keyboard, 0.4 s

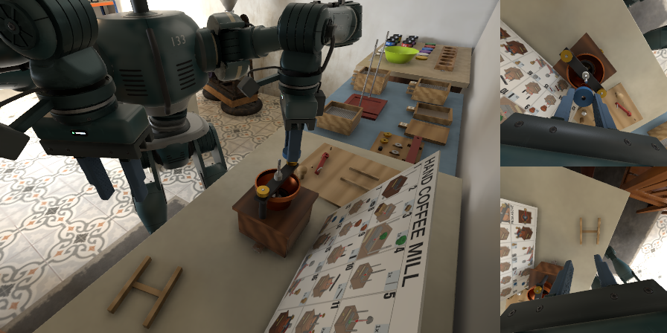R -181 240 255, -1 100 0, -100 -1 9, 40. L 76 276 406, 0 100 1, 1 -1 100, 34. Base. Camera 512, -1 62 79, 100 2 0

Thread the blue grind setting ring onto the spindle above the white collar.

L> a3 s1 x34
